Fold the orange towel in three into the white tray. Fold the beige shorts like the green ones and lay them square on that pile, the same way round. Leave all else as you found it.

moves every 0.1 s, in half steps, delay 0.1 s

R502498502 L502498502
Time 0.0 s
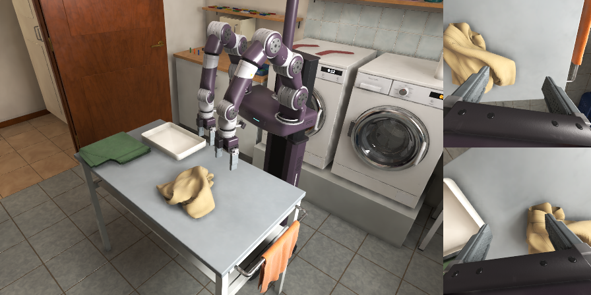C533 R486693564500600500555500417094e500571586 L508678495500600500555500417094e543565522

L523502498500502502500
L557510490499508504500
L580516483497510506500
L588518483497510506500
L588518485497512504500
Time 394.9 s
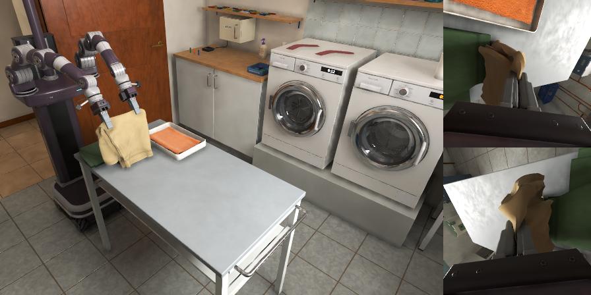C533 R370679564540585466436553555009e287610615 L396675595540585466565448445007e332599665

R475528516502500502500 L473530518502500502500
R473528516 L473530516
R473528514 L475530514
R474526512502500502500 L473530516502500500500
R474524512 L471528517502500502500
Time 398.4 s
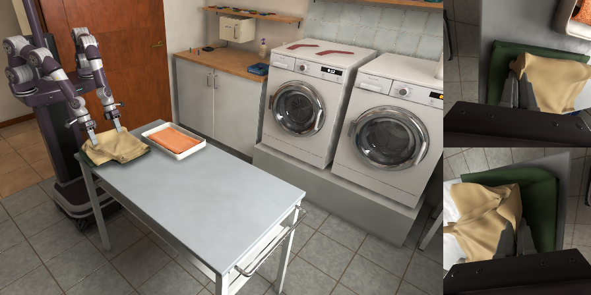C533 R332720594528593476429537561009e276613625 L356720628527593476571464439007e319607672

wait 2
R491500507495500493500 L495502507495500493500
R485502514490500488500 L489504514490500486500
R483502517488500486500 L485500518488500486500
R485502514490500488500e467520517 L489500516492498488500e466528543
R490502508492500490500e488506510 L494502513494498489500e483512517
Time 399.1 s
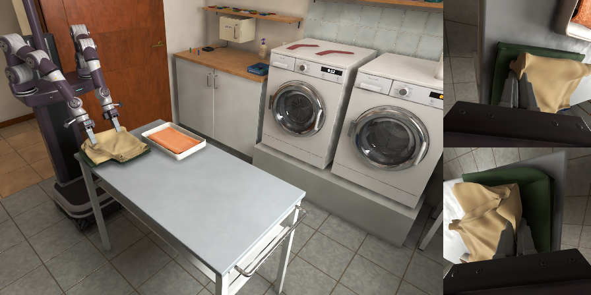C533 R330721597535589470433546558009e268617630 L354720630534589470568455442007e312612681

R491504507493500493500e497498506 L496504511494500489500e493502505
R488504508493500491500e497496508 L494504513492500488500e493498503
R486504510492500490500e501496508 L492502513490500488500e496496497
R486504512490500488500e503498509 L488502512490500488500e497498493
R486504512488500486500e509498508 L489504514488500486500
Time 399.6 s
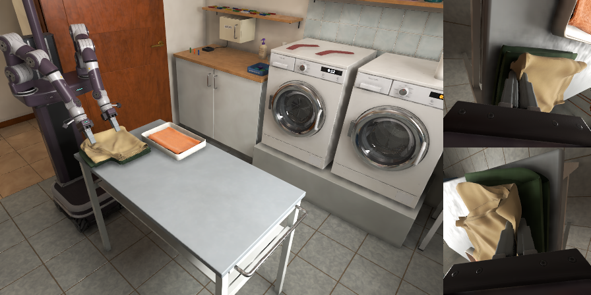C533 R328722599542583463437556554009e266617633 L352721632542583464563444446007e309613684

R487506514489500484500e507506507 L489506514486500485500e497510491
R490504510e503506505 L492504509492500490500e502506490
Re502504500 Le501502492
R496502501500500500500
hold
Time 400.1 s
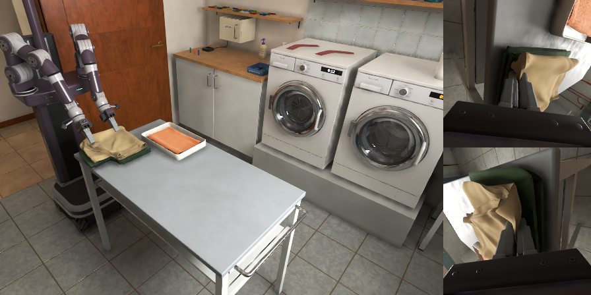C533 R327722601549576458442565550009e267617634 L350722634548577458558436450007e309614682

hold
R498500502500500502519 L500496502500500500521
R498496502 L500494502
Re507488495 L500494502e504492489
R498494500 Le507490485
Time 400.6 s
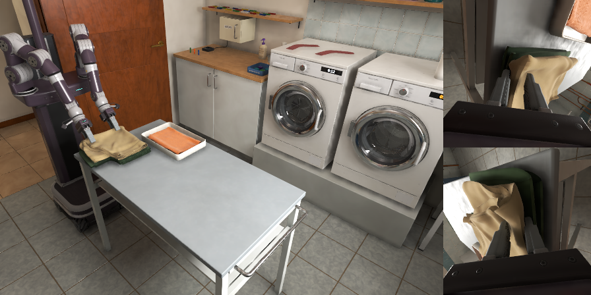C533 R327722601549576457442565550028e267617635 L351722634548577458558436450028e309614683

L498496500
R498496502 L495496503500500500503
R486492512 L486490512
R476484520500500500505 L474484522
R474476522 L474476524
